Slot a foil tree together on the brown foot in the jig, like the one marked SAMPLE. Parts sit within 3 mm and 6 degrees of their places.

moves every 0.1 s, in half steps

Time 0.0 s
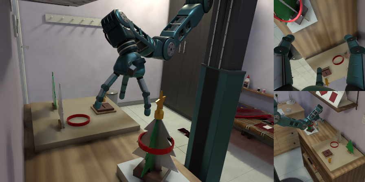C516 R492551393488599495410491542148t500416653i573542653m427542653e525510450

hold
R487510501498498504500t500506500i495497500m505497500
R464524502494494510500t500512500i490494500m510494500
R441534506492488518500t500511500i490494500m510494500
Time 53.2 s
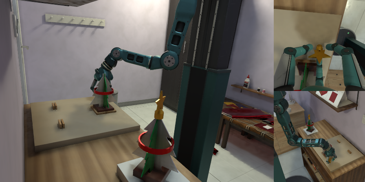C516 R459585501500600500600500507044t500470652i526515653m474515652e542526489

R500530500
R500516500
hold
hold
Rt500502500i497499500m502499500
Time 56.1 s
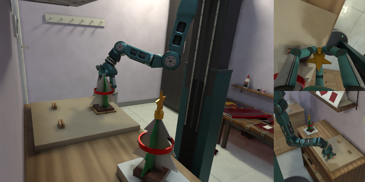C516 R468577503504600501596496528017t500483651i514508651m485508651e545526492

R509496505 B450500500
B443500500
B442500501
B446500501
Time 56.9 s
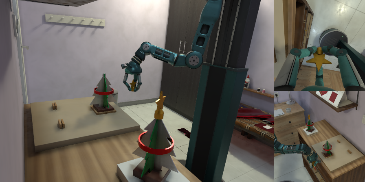C516 R499576523504600500596497529017t500483651i514508651m485508651e577527511

hold
hold
hold
hold
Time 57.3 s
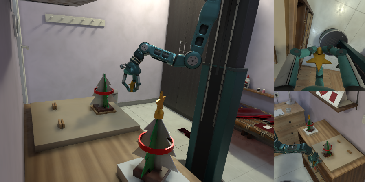C516 R498577522504600501596496529017t500483651i514508651m485508651e576527511

hold
hold
hold
R490488487500490500500
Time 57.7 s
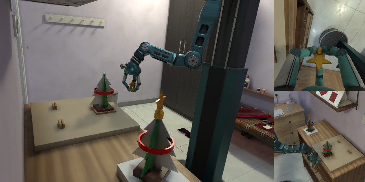C516 R498576522504600501596496529017t500483651i514508651m485508651e576527511

R482474475500480500500
R473462463497470500500
R468458457497466500500
R465456454497464500500
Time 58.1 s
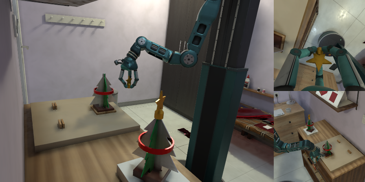C516 R492568514503600501587497549017t500483651i514508651m485508651e570525511

R465456454497462500500
R465454454497462500500
R465452454497462500500
R468454454497464500500i481491489
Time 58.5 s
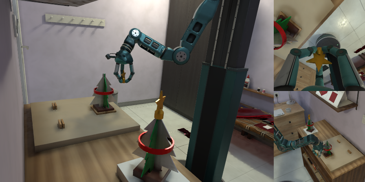C516 R485558504503600500570498572017t500483651i514508651m485508651e559522511

R468454454497464500500i481491489
R466452455497462500500i481491489
R466452455497462500500i481491489
R469452455497464500500i481491489
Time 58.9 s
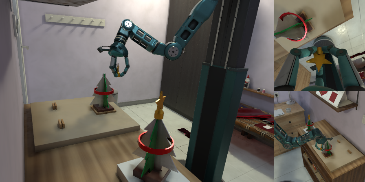C516 R478549494503600499548499588017t500483651i514508651m485508651e547517509

R471452454497464500500i481491489
R469454452497462500500i481491489
R469458452497462500500i481491489m519490489
R467466451499464502500i481491489
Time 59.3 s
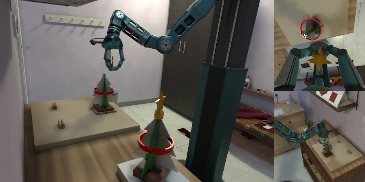C516 R471539484503600499522501598017t500483651i514508651m485508651e535509506

R467476451499464502500i481491489
R472490455499466502500i481491489
R477502461499472502500i481491489
R484510472499480502500i481491489
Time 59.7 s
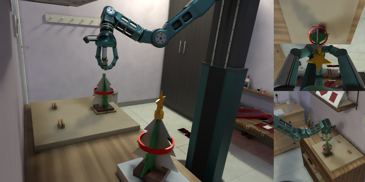C516 R466538475502600499499501600017t500483651i514508651m485508651e527502501

R489512481499486502500i481491489m519490489
R493510489499492502500i481491489m519490489
R497504495499496502500i481491489m519490489
Ri481491489m519490489
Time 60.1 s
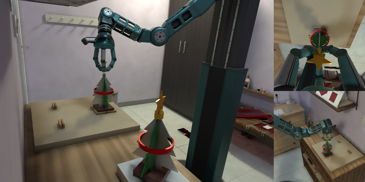C516 R464539473501600498494502600017t500483651i514508651m485508651e525500500

R500500500i481491489m519490489
Ri481491489m519490489
Ri481491489m519490489
Ri481491489m519490489
R501504498i481491489m519490489
R501510498500498500500i481491489m519490489
R501512498i481491489m519490489
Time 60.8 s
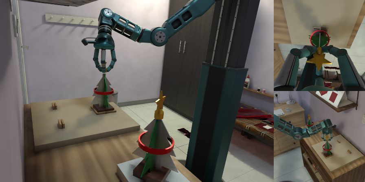C516 R464541473501600498493502600017t500483651i514508651m485508651e526500500

R500510500i481491489m519490489
R500512500i481491489m519490489
R500514500i481491489m519490489
R500518500i481491489m519490489
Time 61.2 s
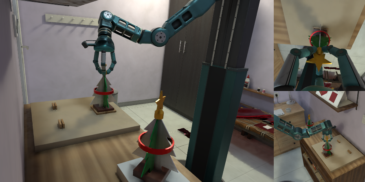C516 R464543473501600498493502600017t500483651i514508651m485508651e526501500

R500518500i481491489m519490489
Ri481491489m519490489
R500502500i481491489m519490489
Ri481492489
Ri481492489
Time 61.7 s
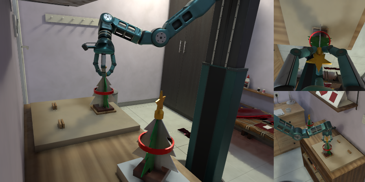C516 R464545473501600498493502600017t500483651i514508651m485508651e527501500

Rt500510495i485494492m515492492
Rt500504499i495498498m505497498
R500502500t500499500i501500500m499500500
Rt500499500
Rt500498500i501501500m499501500
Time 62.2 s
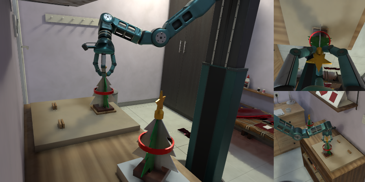C516 R464545473501600498493502600020t500481652i516509652m484509652e527501500

Rt500498500i502501500m498501500
Rt500494500i506503500m495503500
Rt500488500i511507500m489506500
Rt500486501i513507501m488507501
